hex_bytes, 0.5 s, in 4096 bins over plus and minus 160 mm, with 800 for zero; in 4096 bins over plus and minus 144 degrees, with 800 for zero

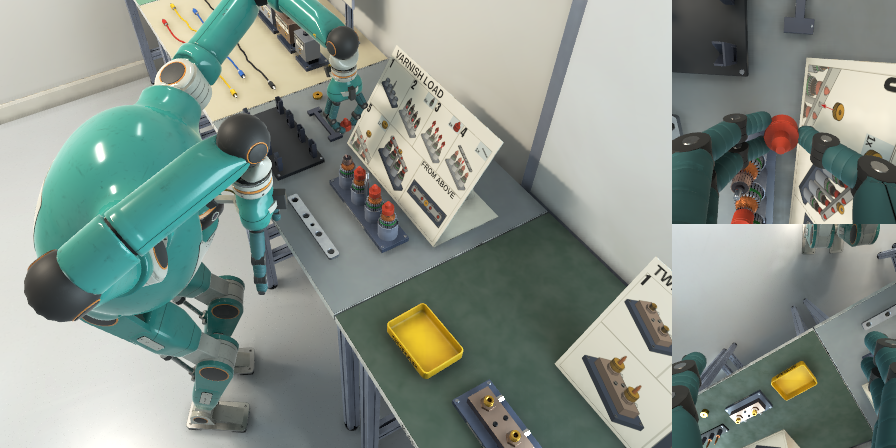R -145 782 614, 0 100 0, 1 0 100, 126, tips 0 -75 146, 12 74 147, -12 74 147. L -12 1010 1188, 1 100 1, 88 -1 48, 20, tips 0 19 144, 12 -18 146, -12 -18 146. Base. Camera 1144, -3 76 65, 100 4 0

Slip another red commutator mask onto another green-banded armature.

80080080080080080000080080080080080080080080080042B5FB70D8017FB800F67800800800800800800800800800800800800
